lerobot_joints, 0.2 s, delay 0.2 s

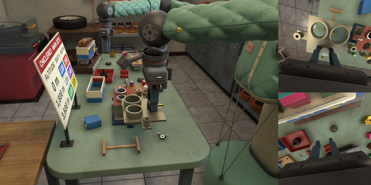R joints 101 42 -96 85 -83 92 -125, 890 -255 117, 0 0 -100, -21 -98 0, 30. L joints -39 123 38 100 113 -80 30, 751 474 172, 0 0 -100, 2 -100 0, 30. Torso joints 506. Base. Camera 854 1016 496, -11 -88 -46, -99 11 1
{"right_j1.pos": 100.5, "right_j2.pos": 41.6, "right_j3.pos": -95.6, "right_j4.pos": 85.4, "right_j5.pos": -82.6, "right_j6.pos": 91.7, "right_j7.pos": -124.6, "right_grip.pos": 27, "left_j1.pos": -39.1, "left_j2.pos": 123.1, "left_j3.pos": 37.8, "left_j4.pos": 100.5, "left_j5.pos": 113.4, "left_j6.pos": -79.5, "left_j7.pos": 30.3, "left_grip.pos": 27, "t1.pos": 505.9, "forward.pos": 0.0, "left.pos": 0.0, "turn_left.pos": 0.0}

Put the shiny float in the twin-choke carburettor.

{"right_j1.pos": 100.5, "right_j2.pos": 48.9, "right_j3.pos": -96.0, "right_j4.pos": 86.6, "right_j5.pos": -83.6, "right_j6.pos": 92.2, "right_j7.pos": -130.7, "right_grip.pos": 27, "left_j1.pos": -39.2, "left_j2.pos": 123.0, "left_j3.pos": 37.8, "left_j4.pos": 100.5, "left_j5.pos": 113.2, "left_j6.pos": -79.3, "left_j7.pos": 30.3, "left_grip.pos": 18, "t1.pos": 508.5, "forward.pos": 0.0, "left.pos": 0.0, "turn_left.pos": 0.0}
